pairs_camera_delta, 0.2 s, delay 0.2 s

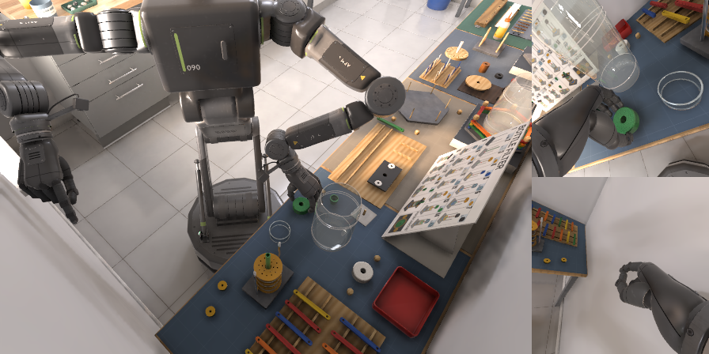R -423 50 704, 7 73 68, 29 64 -71, 0, tips 32 78 95, 29 110 122, 6 40 64, -10 37 59, -22 37 54. L 114 83 1026, 2 61 79, -82 -44 36, 53, tips 15 -11 125, 21 -81 125, 4 -79 125, -13 -74 122, -28 -76 109. Base. Camera 893, -2 -61 -79

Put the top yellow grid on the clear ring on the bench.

R: position x=+0 y=+0 z=+0 thumb thumb_x=+0 thumb_y=+0 thumb_z=+0 index index_x=+0 index_y=+0 index_z=+0 middle middle_x=+0 middle_y=+0 middle_z=+1 ring ring_x=+0 ring_y=+0 ring_z=+0 little little_x=+0 little_y=+0 little_z=+1 | L: position x=-1 y=-37 z=-48 grip=+30 thumb thumb_x=+1 thumb_y=+16 thumb_z=+0 index index_x=+0 index_y=-17 index_z=+0 middle middle_x=+0 middle_y=-19 middle_z=+0 ring ring_x=+0 ring_y=-24 ring_z=+0 little little_x=+0 little_y=-22 little_z=-3 | base forward=+0 left=+0 turn_left=+0.0
